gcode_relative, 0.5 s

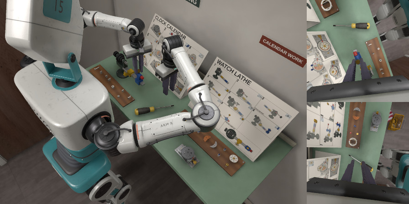R 433 -159 198, 0 0 -100, -99 11 0, 28. L 457 70 149, 0 0 -100, -93 36 0, 17. Base. Camera -119 -585 1003, 44 42 -79, 70 -72 1

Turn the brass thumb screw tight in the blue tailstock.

T2 G91 G1 X0.0 Y0.0 Z0.0 A0.0 B0.0 C-18.4 S0.5
